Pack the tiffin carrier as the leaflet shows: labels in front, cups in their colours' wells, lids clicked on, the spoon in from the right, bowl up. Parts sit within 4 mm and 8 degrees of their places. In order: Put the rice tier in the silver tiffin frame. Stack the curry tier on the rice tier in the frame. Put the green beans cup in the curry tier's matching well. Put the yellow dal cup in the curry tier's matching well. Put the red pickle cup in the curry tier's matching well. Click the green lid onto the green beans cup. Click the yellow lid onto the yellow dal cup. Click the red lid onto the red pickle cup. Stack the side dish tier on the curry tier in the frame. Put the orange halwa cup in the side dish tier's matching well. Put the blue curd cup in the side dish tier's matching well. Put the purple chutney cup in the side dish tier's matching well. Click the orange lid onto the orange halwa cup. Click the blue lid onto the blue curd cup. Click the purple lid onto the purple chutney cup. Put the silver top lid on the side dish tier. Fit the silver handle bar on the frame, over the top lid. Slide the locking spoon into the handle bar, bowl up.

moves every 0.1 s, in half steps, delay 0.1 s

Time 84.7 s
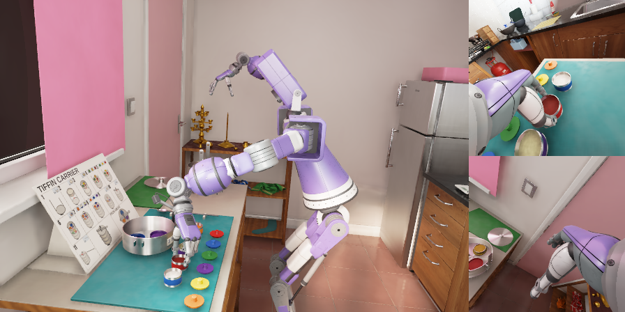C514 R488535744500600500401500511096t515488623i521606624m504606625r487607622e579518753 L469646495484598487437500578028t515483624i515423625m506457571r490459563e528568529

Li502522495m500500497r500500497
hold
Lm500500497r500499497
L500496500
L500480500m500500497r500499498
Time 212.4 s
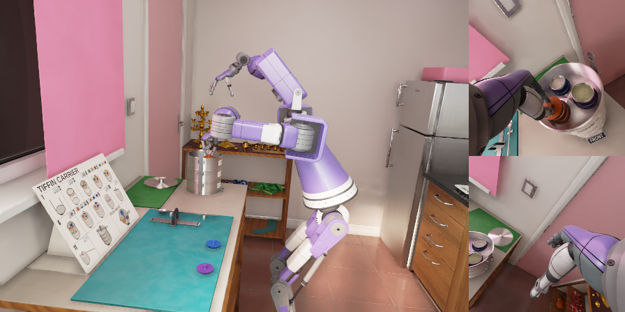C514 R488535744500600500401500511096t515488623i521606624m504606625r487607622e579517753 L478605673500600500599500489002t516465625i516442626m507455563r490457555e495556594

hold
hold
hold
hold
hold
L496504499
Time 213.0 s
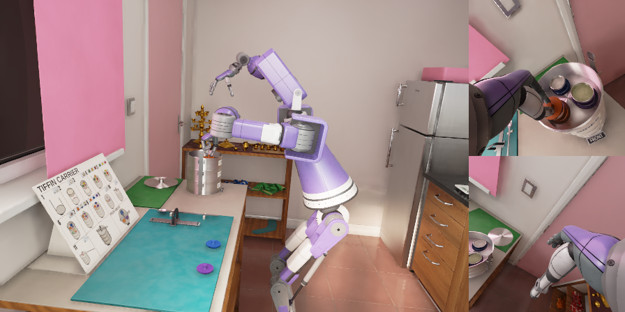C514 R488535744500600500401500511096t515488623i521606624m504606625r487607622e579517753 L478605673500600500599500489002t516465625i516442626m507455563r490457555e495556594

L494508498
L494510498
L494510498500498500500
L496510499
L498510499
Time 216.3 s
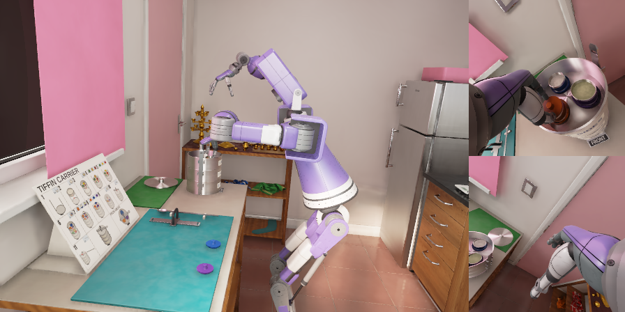C514 R488535744500600500401500511096t515488623i521606624m504606625r487607622e579517753 L476610672500600500600500490019t515477625i515429626m507457573r490460565e494559594

L500484500t500493498i501507498m500500499r500500499
L500460500t500492498i501508498m500500497r500500497
L501434490500508500500t500501500i500501500m499500501r500500501
L502416475500518500500t500504501r500500502
L503420455501528498500t500504501e510460429
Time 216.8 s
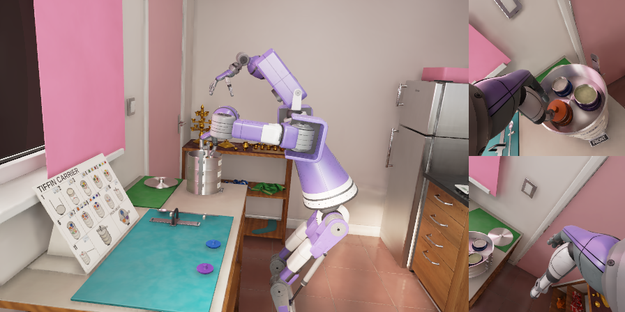C514 R488535744500600500401500511096t515488623i521606624m504606625r487607622e579517753 L476602672500600500599500488010t515471623i516435624m507457572r490460564e495555593

L504438434501536498500i500499500e516472406
L506462424500538500500
L505480419500536500500
L501496418499536497500
L497506416499538497500
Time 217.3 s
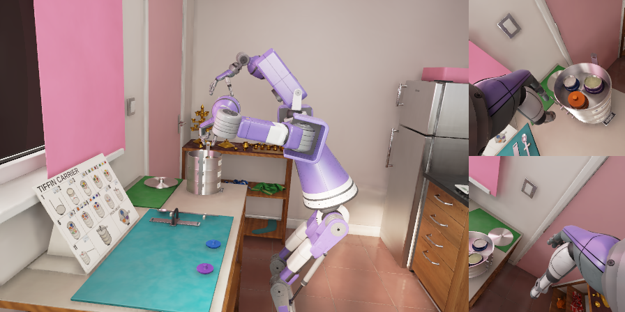C514 R488535744500600500401500511096t515488623i521606624m504606625r487607622e579517753 L477587654499600500591501457016t515475624i515432625m506457574r490460566e500550568

L496514416501538498500
L492522413501538498500e555530409
L490530414498536499500e559526417
L489540411498538499500e562530426
L488544413500538500500e560532438
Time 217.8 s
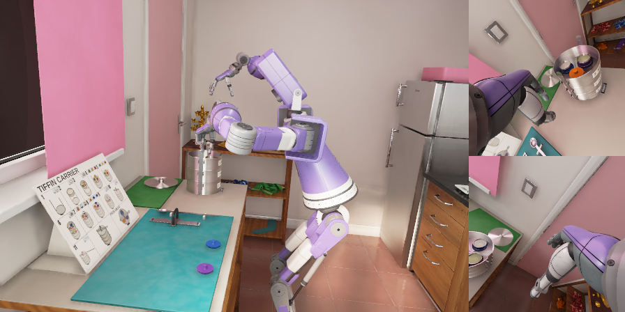C514 R488536744500600500401500511096t515488623i521606624m504606625r487607622e579518753 L476592631500600500570500429016t515475624i516432625m506457574r490460566e513558542

L487548411500538500500e559526446
L489550411499538497500
L489552411500538500500
L491554412500536500500
L490556408498538499500
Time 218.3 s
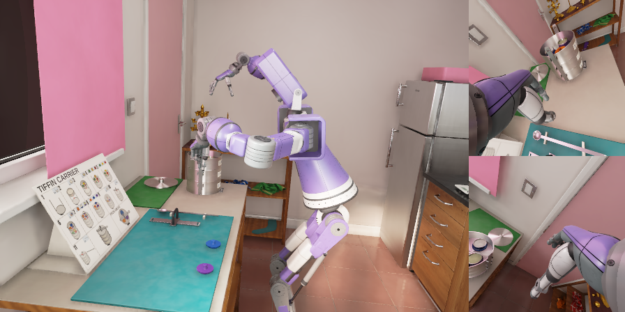C514 R488535744500600500401500511096t515488623i521606624m504606625r487607622e579517753 L473605607501600500541500409016t515475624i516432625m506457574r490460566e529566529

L494554407498540499500
L500552409500538500500
L506550405500538500500
L512546405499538502500
L517542402497538501500
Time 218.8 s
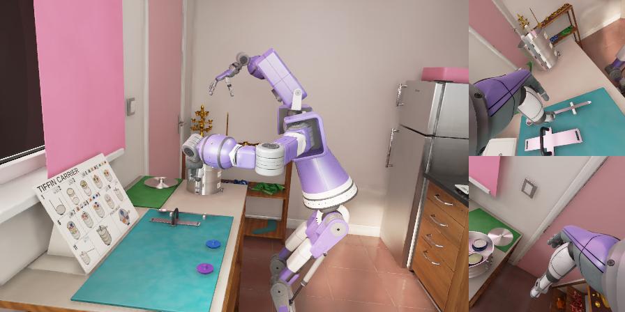C514 R488535744500600500401500511096t515488623i521606624m504606625r487607622e579517753 L473619582501600500507500400016t515475624i516432625m506457574r490460566e536570525

L524536402498538499500e513500494
L532532403498538499500e513496494
L536528402498536499500e515498493
L543524403498536499500e515498493
L546522406498536499500
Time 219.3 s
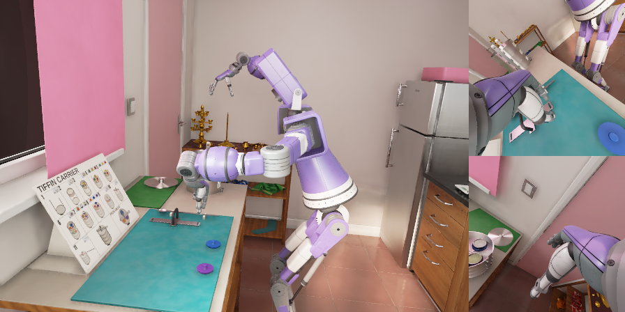C514 R488535744500600500401500511096t515488623i521606624m504606625r487607622e579517753 L480629554501600500472500404016t515475624i516432625m506457574r490460566e540570523

L549522409498538499500
L548524417498538499500
L532530444498526499500
L516536474498514499500
L504528495
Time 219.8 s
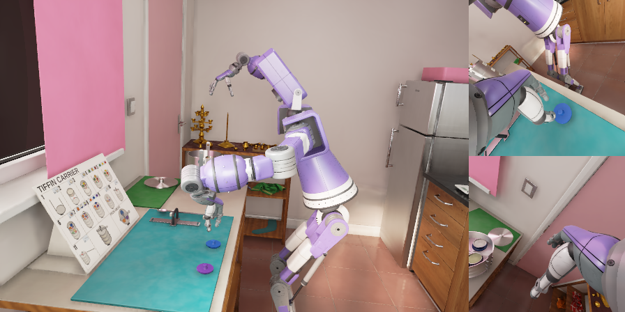C514 R488535744500600500401500511096t515488623i521606624m504606625r487607622e579517753 L492636532500600500444500417016t515475624i516432625m506457574r490460566e544571521

L500512500
hold
hold
hold
hold
L500500500500502500500
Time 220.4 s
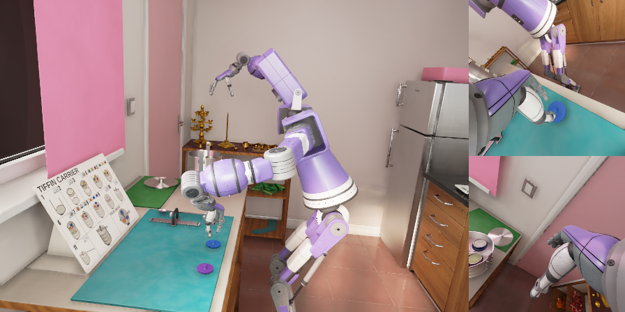C514 R488535744500600500401500511096t515488623i521606624m504606625r487607622e579517753 L493640531501600499442500419016t515475624i516432625m506457574r490460566e543572521

hold
hold
L499516502
L497532503501498503500
L497538501
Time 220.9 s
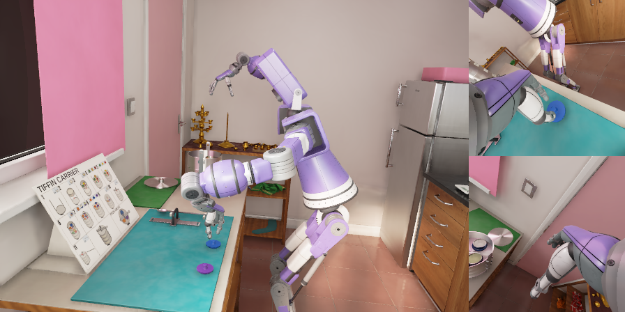C514 R488535744500600500401500511096t515488623i521606624m504606625r487607622e579517753 L493642532501600499441500419016t515475624i516432625m506457574r490460566e543572522

L500532500
L500518500
hold
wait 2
Lt500495500i500504500
hold
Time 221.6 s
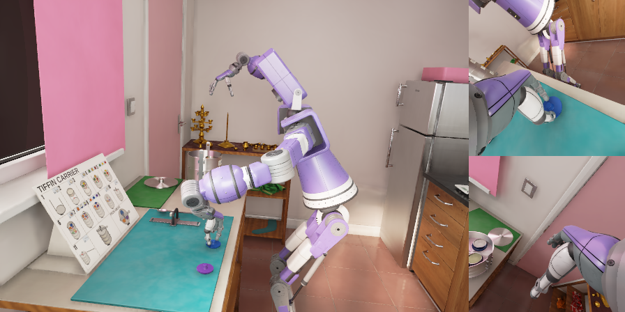C514 R488535744500600500401500511096t515488623i521606624m504606625r487607622e579517753 L492647532500600500442500419016t515475624i516432625m506457574r490460566e542574522

Lt500495500
Lt500496500i500504500
Lt500496500i500504500
Lt500496500i500504500
Lt500496500i500504500
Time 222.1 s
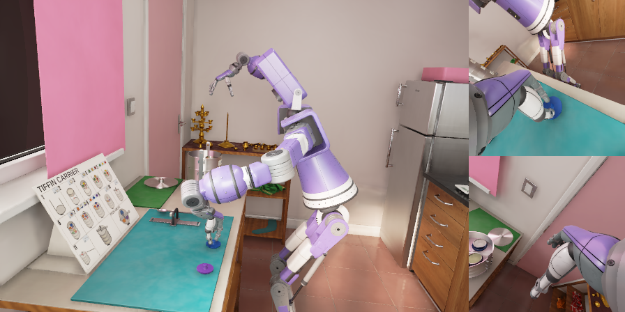C514 R488535744500600500401500511096t515488623i521606624m504606625r487607622e579517753 L492647532500600500442500419006t515468624i516437625m506457574r490460566e542574522

Lt500496500i500504500
Lt500499499i500502499
L500502500t501494498i501506498m500500498r500500499
Lt501490496i502510496m500500497r500500497
Lt501488496
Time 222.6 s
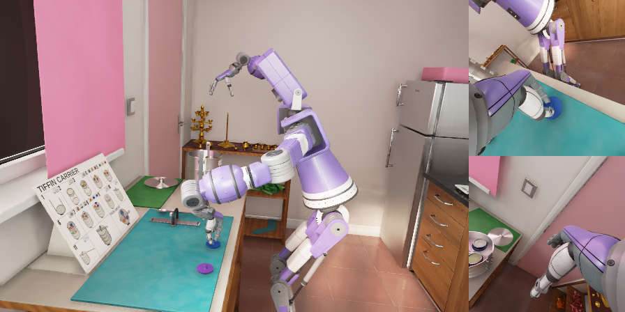C514 R488535744500600500401500511096t515488623i521606624m504606625r487607622e579517753 L492647532500600500442500419002t515466624i516440625m506456573r490460566e542574522

Li501510497m500500497r500500497
Lm500500497r500500497
Lt501490497m500500497
Lm500500497r500500497
Lt500493498i501506498m500500497
Lt500496499i500503499m500500497r500499497
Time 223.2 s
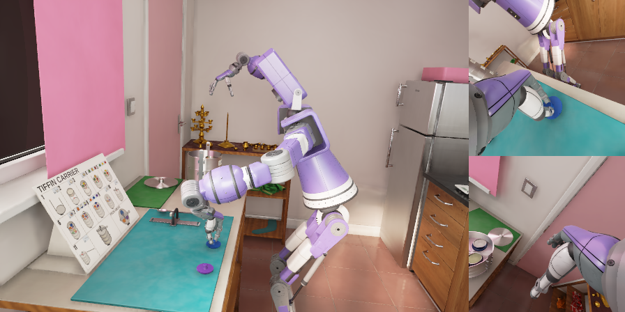C514 R488535744500600500401500511096t515488623i521606624m504606625r487607622e579517753 L492647532500600500442500419001t515465624i516441625m506456568r490460560e542575522

L500490500r500499499
L500470500r500499500
L496456518500498500500i501504499
L489454545500494500500
L481456572501492498500
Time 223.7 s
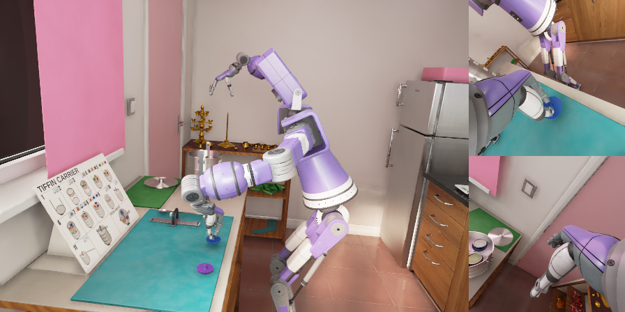C514 R488535744500600500401500511096t515488623i521606624m504606625r487607622e579517753 L492642533499600500442499418002t515465624i516440625m506456566r490459559e543573522

L476458587501492498500
L473460594502492501500m500500501e483494507
L474460599502490501500i500505499e478492509
L475460595500490500500t501494498i500506498
L476460600500490500500m500499499
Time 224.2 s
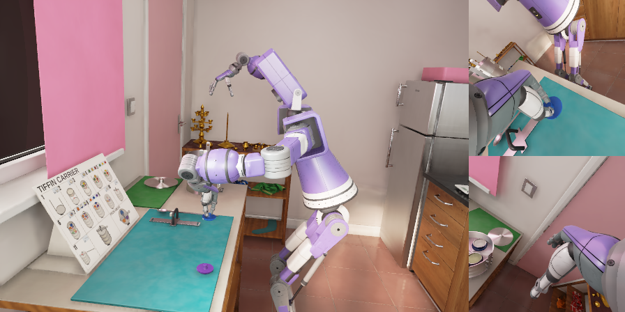C514 R488536744500600500401500511096t515488623i521606624m504606625r487607622e579517753 L486630556500600500449500414002t515465624i516440625m506456566r490459559e540571523

L476460600502490501500i501507498r500499499
L476458598502490501500t501493498i501507498m500499498
L478458594503490499500t501492498i501508498r500499498
L478456594502488501500t501494499i501506498m500500498e456490529
L480452595500488500500t501495499i501505498m500500499
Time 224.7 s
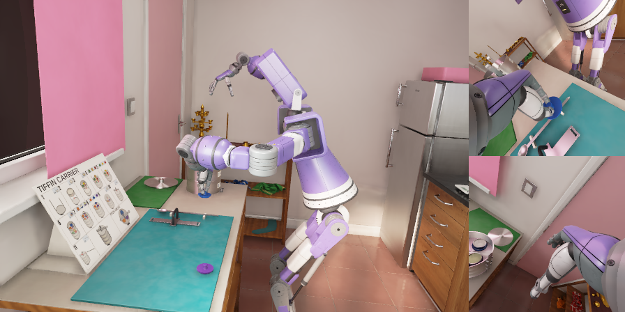C514 R488535744500600500401500511096t515488623i521606624m504606625r487607622e579517753 L479619583500600500457500410002t515465624i516441625m506455564r490457557e529571529

L482448593500486500500m500500501r500500501
L485446592502484501500t500496499i500504499
L485442590502484501500m500501502r500501502
L485440590502482501500e458474541
L488440589500480500500t501495499i501505499e460468543
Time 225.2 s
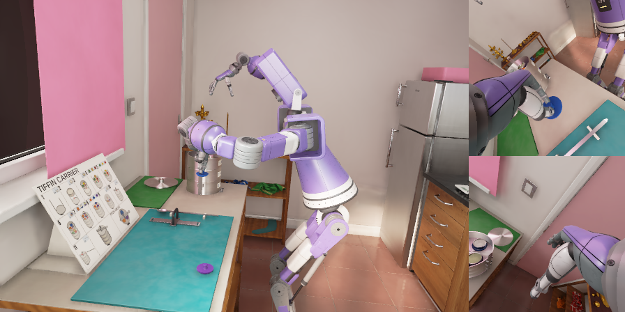C514 R488535744500600500401500511096t515488623i521606624m504606625r487607622e579517753 L474605609500600500470500405003t515465624i516440625m506455565r490458558e517568539

L490442590500480500500m500500501e463470546
L487446591502478501500t501494498i501506498e463472551
L486454595502476501500e463472557
L487464599500478500500t500494498i501507498e462474565
L483472602502478501500t500493498i501508498m500499499r500499499e465474570
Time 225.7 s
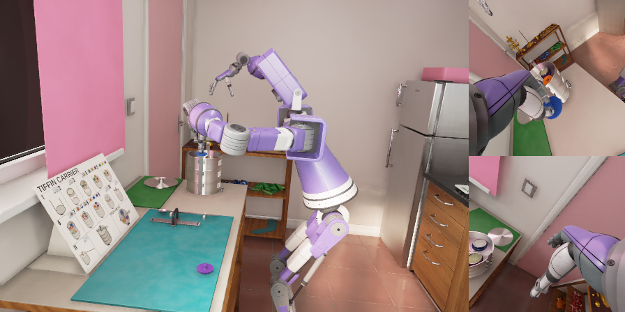C514 R488536744500600500401500511096t515488623i521606624m504606625r487607622e579517753 L471589634501600500490500401002t515465624i516440625m506456566r490458559e506559553

L482482606502478501500t500491497i501509497m500499498r500499498e470474574
L479494603501480503500t501490497i501510496m500499498
L478504605501480503500t502489497i502511496m500500498
L477518602500480500500r500500499
L478530600500482500500
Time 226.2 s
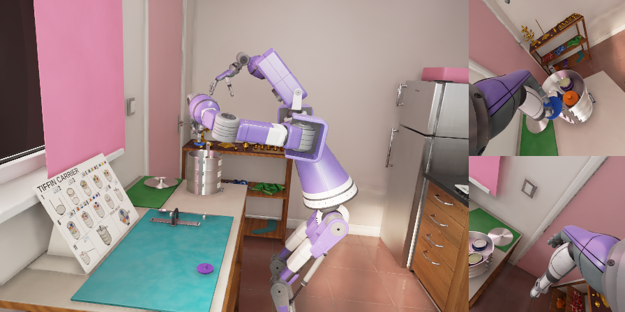C514 R488535744500600500401500511096t515488623i521606624m504606625r487607622e579517753 L465586663501600500510500400002t515465624i516441625m506455564r490457557e497554575

L479548590501484503500t501489497e491508575
L482570570501486503500
L487572542501490503500
L494566517
L497544501
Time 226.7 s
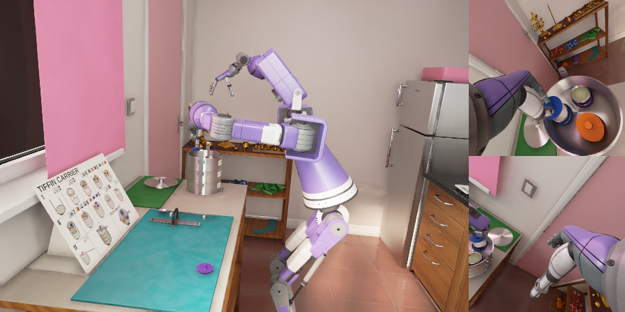C514 R488535744500600500401500511096t515488623i521606624m504606625r487607622e579517753 L461599684501600500523499403002t515465624i516441625m506455563r490457556e495558593

L501522498t501491497i501509497
Lt500494498i500505499
L500500500500498500500t500496499i500504499m500500501r500500501
Lm500500502r500501502
hold
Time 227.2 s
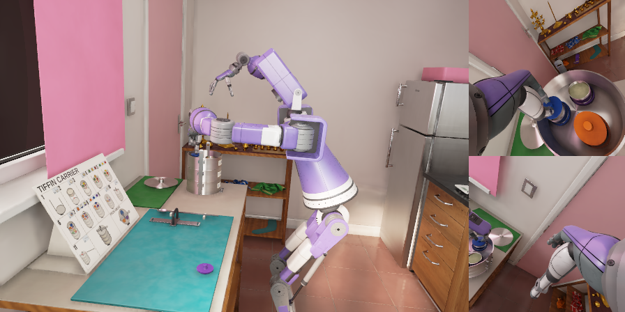C514 R488535744500600500401500511096t515488623i521606624m504606625r487607622e579517753 L460605685500600500524500403002t515465624i516440625m506455563r490457556e494561593

Lm500500502r500501502
hold
hold
L498504499
L496508499499500497500
L496510499499502496500
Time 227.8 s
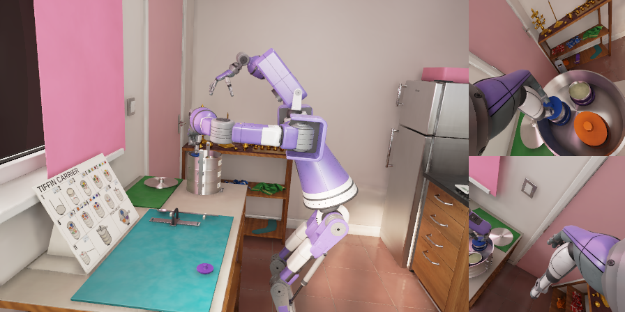C514 R488535744500600500401500511096t515488623i521606624m504606625r487607622e579517753 L460605685500600500525500403003t515465624i516440625m507455566r490459559e494561593

L496508501499502496500
L497510501
L499510502
L500510500
L500510500
